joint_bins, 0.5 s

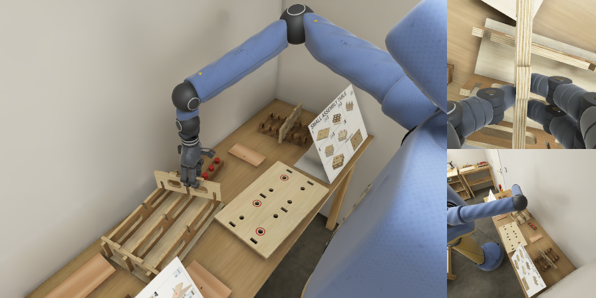R joints 98 19 -109 101 -70 5 55, 722 25 215, -2 5 -100, -46 89 5, 6, tips 0 -15 176, 15 13 177, -15 13 178. Torso joints 854. Base. Camera 45 472 1083, 56 -49 -67, -70 -72 -5

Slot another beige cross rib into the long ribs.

122 93 137 102 125 129 180 0 128 128 128 128 128 128 128 128 128 126 128 128 128
